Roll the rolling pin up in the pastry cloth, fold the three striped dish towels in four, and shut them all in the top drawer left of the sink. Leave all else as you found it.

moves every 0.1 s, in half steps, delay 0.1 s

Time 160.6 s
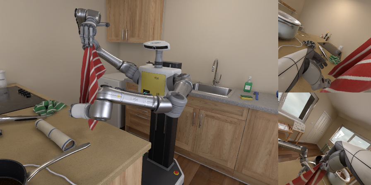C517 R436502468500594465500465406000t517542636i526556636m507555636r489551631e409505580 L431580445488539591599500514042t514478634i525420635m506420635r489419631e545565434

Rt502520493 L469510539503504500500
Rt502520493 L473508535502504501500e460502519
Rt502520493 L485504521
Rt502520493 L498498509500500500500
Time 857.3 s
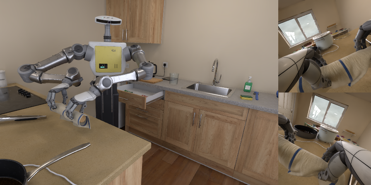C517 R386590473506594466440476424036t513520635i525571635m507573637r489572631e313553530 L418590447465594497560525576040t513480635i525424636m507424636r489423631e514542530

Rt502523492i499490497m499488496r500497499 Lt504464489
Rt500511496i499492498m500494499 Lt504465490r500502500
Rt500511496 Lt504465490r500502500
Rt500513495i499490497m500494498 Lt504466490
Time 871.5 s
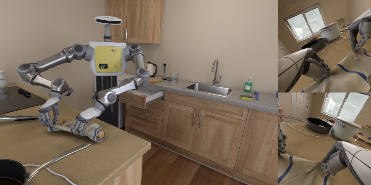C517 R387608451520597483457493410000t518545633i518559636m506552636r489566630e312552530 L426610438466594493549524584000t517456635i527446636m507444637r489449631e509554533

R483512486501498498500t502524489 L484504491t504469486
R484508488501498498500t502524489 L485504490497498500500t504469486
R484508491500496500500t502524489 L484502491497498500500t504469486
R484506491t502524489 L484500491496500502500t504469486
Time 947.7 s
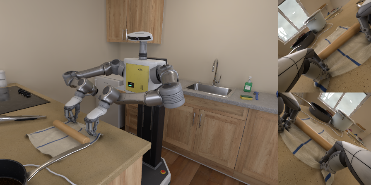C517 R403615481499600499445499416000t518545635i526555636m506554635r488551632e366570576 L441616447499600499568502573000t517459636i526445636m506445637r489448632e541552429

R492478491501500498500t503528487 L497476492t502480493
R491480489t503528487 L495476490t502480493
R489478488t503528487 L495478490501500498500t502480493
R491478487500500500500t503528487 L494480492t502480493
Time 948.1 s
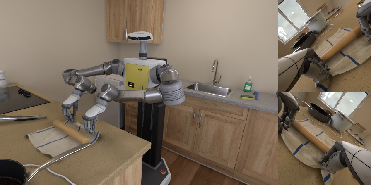C517 R401611479500600500445500416000t518545635i526555636m506554635r488551632e365566575 L440611445499600500568501573000t517459636i526445636m506445637r489448632e540549429

R492480488503500500500t503528487 L492480491t502480493
R491482487t503528487 L492480491501500498500t502480493
R489482485501500498500t503528487 L492482488t502480493
R489482485501500498500t503528487 L492484488501500498500t502480493
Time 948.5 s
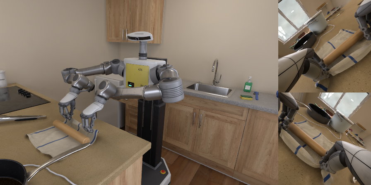C517 R399607475500600501445501416000t518545635i526555636m506554635r488551632e365563573 L438607442501600501568499573000t517459636i526445636m506445637r489448632e540546429

R490482484501500498500t503528487 L491484487501500498500t502480493
R489484482501500498500t503528487 L489484485501500498500t502480493e489482501
R486488483504500498500t503528487 L489488485501500498500t502480493
R486492483t503528487 L491490487503500497500t502480493
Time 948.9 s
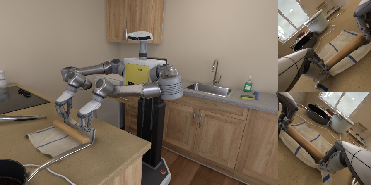C517 R396604472502600503446503416000t518545635i526555636m506554635r488551632e365560571 L436604439502600502568497573000t517459636i526445636m506445637r489448632e538543429

R486492483501500498500t503528487 L491492487t502480493
R486492483501500498500t503528487 L489492485501500498500t502480493
R486494480501500498500t503528487 L489494485504500498500t502480493
R486494480504500498500t503528487 L487494484t502480493
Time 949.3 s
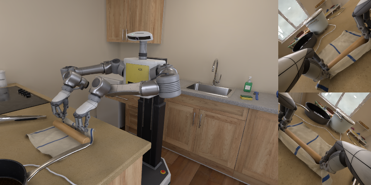C517 R392603468503600505446506416000t518545635i526555636m506554635r488551632e366559568 L433603436504600504568494573000t517459636i526445636m506445637r489448632e536541429

R487494481t503528487 L489496485501500498500t502480493
R486496483501500498500t503528487 L491496487501500498500t502480493
R487498484501500498500t503528487 L491496487503500497500t502480493
R489498485503500500500t503528487 L491498487t502480493
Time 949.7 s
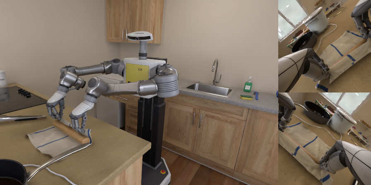C517 R389603463505600507446509416000t518545635i526555636m506554635r488551632e367558565 L431603432506600506568491573000t517459636i526445636m506445637r489448632e534541430

R491498487503500500500t503528487e506494481 L491500487501500498500t502480493
R489500485501500498500t503528487e503490487 L492500488501500498500t502480493
R491500487501500498500t503528487e505494485 L492498488501500498500t502480493
R489500488t503528487e507504482 L491500489501498498500t502480493
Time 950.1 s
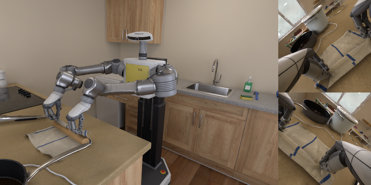C517 R387603460506599509446511416000t518545634i526555636m506554635r488551632e368556562 L428603429508599508568489572000t517459636i526445636m506445637r489448632e531541430

R489500488503500500500t503528487e507502482 L492502491501500498500t502480493
R492502488503500497500t503528487 L492502491501500498500t502480493
R492502488t503528487 L494502489501500498500t502480493
R492502488501500498500t503528487 L492502488501500498500t502480493
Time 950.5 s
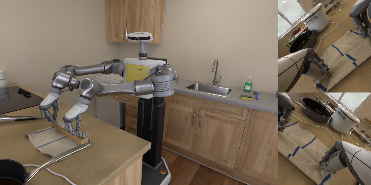C517 R384604457508599511446514417000t518545634i526555636m506554635r488551632e369556559 L426604427509599509567487573000t517459636i526445636m506445637r489448632e529541431

R492502488503500500500t503528487 L492502491501500498500t502480493
R494504489t503528487 L492502491501500498500t502480493
R494504489t503528487 L495504490501500498500t502480493
R492504491501500498500t503528487 L494504489t502480493
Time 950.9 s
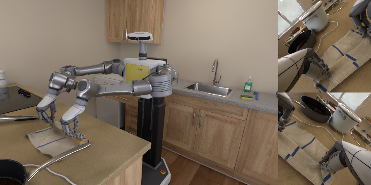C517 R382605454508599513446515417000t518545634i526555636m506554635r488551632e370556557 L424605424511599511567485572000t517459636i526445636m506445637r489448632e527542431

R492504491t503528487 L492506491503500500500t502480493
R492506491t503528487 L494506492t502480493
R494508492502500501500t503528487 L494506492501500498500t502480493e483502504
R494506492503500500500t503528487 L495506493t502480493e485502503
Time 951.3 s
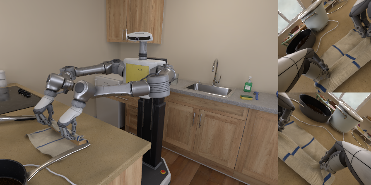C517 R380606452509599514446517417000t518545634i526555636m506554635r488551632e371556555 L422606422511599513567483572000t517459636i526445636m506445637r489448632e525543432

Rt503528487 L498502496t502480493e489500504
R500500500t503528487 Lt502480493e493504502
Rt503528487 L502498501t502480493
Rt503528487 Lt502480493
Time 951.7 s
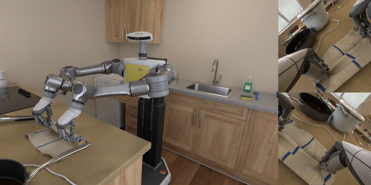C517 R379607451510598515447518417000t518545634i526555636m506554635r488551632e371556553 L422607421512598513567483572000t517459636i526445636m506445637r489448632e523542432

Rt503528487 Lt502480493
Rt503528487 Lt502480493
R500498500t503528487 L503500500t502480493
R498502499t503528487 L500504497501500498500t502480493
R497506495501500498500t503528487 L497506495t502480493
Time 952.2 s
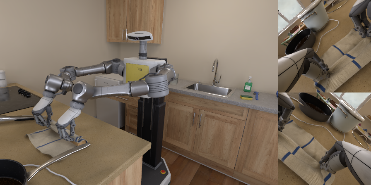C517 R379607451510598515447518417000t518545634i526555636m506554635r488551632e372556553 L422607421512599512567483572000t517459636i526445636m506445637r489448632e523542432

R494508495t503528487 L497508495t502480493
R497506495t503528487 L497510495501500498500t502480493
R498506496t503528487 L498510496t502480493
R495506496503500500500t503528487 L498508496t502480493
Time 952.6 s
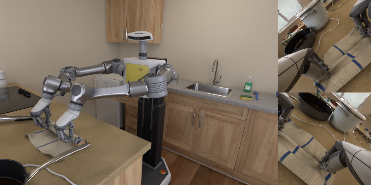C517 R378609449510598516447519417000t518545634i526555636m506554635r488551632e372557552 L421609419513598514567481572000t517459636i526445636m506445637r489448632e521543433

R495506496t503528487 L498508496500500500500t502480493
R495504496t503528487 L498506493501500498500t502480493
R495504496501500498500t503528487 L498506493t502480493
R497504497t503528487 L497504497t502480493
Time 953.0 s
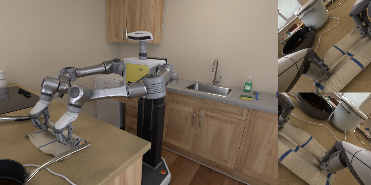C517 R377611448511598517447520418000t518545634i526555636m506554635r488551632e373557550 L420611418514598515567480572000t517459636i526445636m506445637r489448632e520544433

Rt503528487 L500502500500500500500t502480493
Rt503528487 Lt502480493
Rt503528487 Lt502480493
R502498501t503528487 Lt502480493
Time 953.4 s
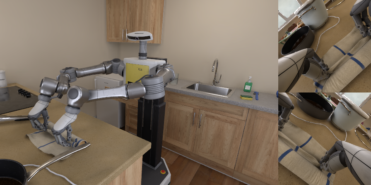C517 R376612447512598518447521418000t518545634i526555636m506554635r488551632e374558549 L419612417514598515567479572000t517459636i526445636m506445637r489448632e519545433

R500498500t503525488i495484493m500494497r500501500 L500500500t502483494i497509497m500505497r500499500
R498500496499500502500t501511495i497494497m500501499r500507500 L498500496t501492497i499500499m500498498r500493500
R495502493t499495499i499507499m500509500r500513500 L495502493499500502500t499503498i500489501m500490499r500489500
R495502493499500502500t498489500i501513501m500512501 L495502490t499506499i500487501m500489500r500485501
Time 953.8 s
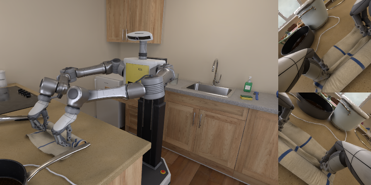C517 R376612447511598517447521418000t518545634i525556636m506555635r488553632e374558549 L419612417514598515567479572000t517459635i525445636m506445636r489446631e518545434

R495500493t498488501i500510499m500511501r500509500 L495502490499500502500t499508500i500487500m500490500r500491500
R495500493499500502500t499492501i500505500m500505501 L495500493499500502500i500495498m500496499
R495502493496500502500t500498500i500500499m500501500 L495500493497500503500t500502500i500500499m500499500
R494502495 L495502493
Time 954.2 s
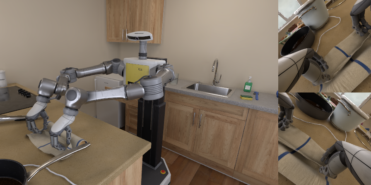C517 R375612445511598517447520418018t516534634i525568636m506568635r488566632e375558548 L417613414514598514567480572017t516465634i525432636m506433635r489433631e517546434

R494502495 L495502493
R495502493499500502500 L495502493499500502500
R498502493 L497500495
hold
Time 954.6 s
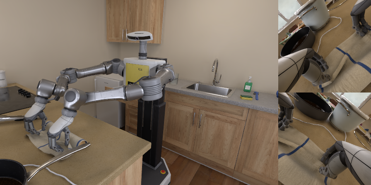C517 R373613443510598515447518417017t516534634i525567635m506567635r488567632e375559547 L416613412512598513567482572016t516466634i525433636m506433636r489433631e516547435

L502498501
R502496504
hold
R500494500497500500500 L498494499497500503500
